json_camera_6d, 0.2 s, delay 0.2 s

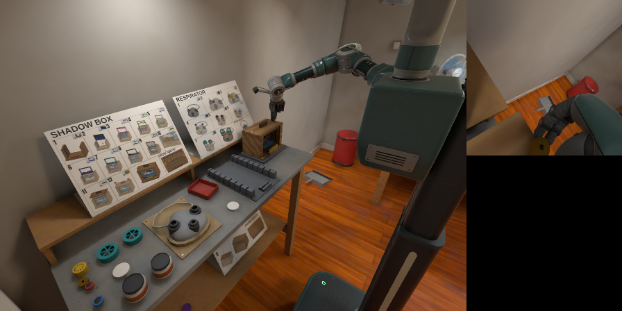R 221 -208 1228, 3 87 49, 27 -48 83, 21, tips 16 30 123, 24 66 125, 6 66 125, -10 42 56, -22 41 51. Base. Camera 1447, -4 -87 -50
{"arm": {"position": [0.221, -0.208, 1.228], "rotation": [-0.962, -0.110, 0.252, 0.273, -0.482, 0.833], "gripper": 0.021, "thumb": [0.016, 0.030, 0.123], "index": [0.024, 0.066, 0.125], "middle": [0.006, 0.066, 0.125], "ring": [-0.010, 0.042, 0.056], "little": [-0.022, 0.041, 0.051]}, "base": [0.000, 0.000, 0.000]}

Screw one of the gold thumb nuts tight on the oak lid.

{"arm": {"position": [0.220, -0.209, 1.229], "rotation": [-0.974, 0.140, -0.177, -0.223, -0.475, 0.851], "gripper": 0.019, "thumb": [0.016, 0.030, 0.124], "index": [0.024, 0.063, 0.124], "middle": [0.006, 0.066, 0.125], "ring": [-0.010, 0.041, 0.056], "little": [-0.021, 0.041, 0.052]}, "base": [0.000, 0.000, 0.000]}
